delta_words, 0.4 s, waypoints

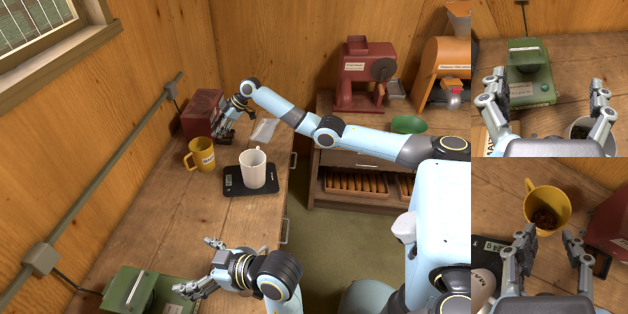R -149 668 905, -66 75 -5, -25 -16 96, 38. L -160 605 312, -82 46 35, 39 -1 92, 104. Camera 1704, -7 67 74, 99 10 0

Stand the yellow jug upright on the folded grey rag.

R left 49 down 14 near 57 tipnear 12 cw 8 tipleft 10 L right 0
